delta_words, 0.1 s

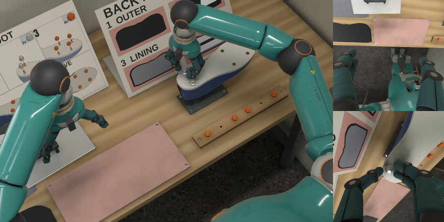R 7 1233 890, -1 100 0, 90 1 -43, 20, tips 0 -19 146, 12 18 146, -12 18 146. L -246 1029 560, 0 100 0, 86 0 52, 126, tips 0 75 145, 12 -74 147, -12 -74 147. Base. Camera 1386, -3 85 52, 100 4 0

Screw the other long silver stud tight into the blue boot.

R up 1 ccw 1 close 6t500505500i500496500m500496500
